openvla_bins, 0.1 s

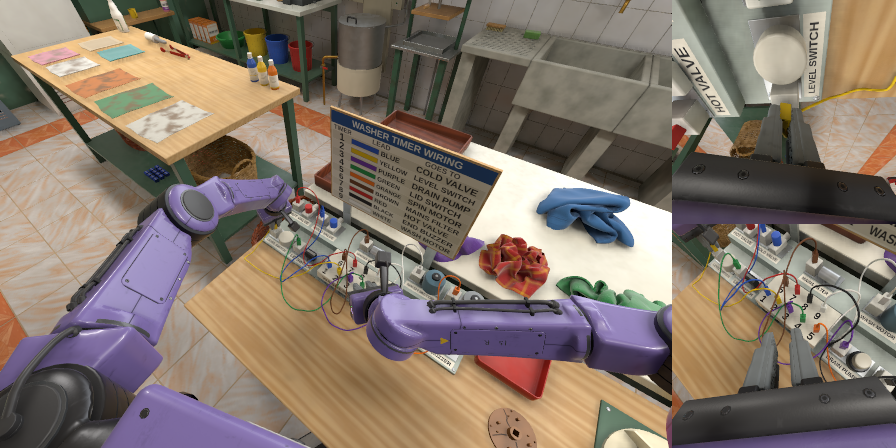R 60 144 632, -15 -4 99, 98 -16 14, 18. L -206 -2 962, -20 40 89, -81 45 -38, 12. Base. Camera 800, 0 -65 -76

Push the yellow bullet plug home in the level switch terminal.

128 128 128 128 128 128 48 128 129 129 128 128 128 0 128 128 128
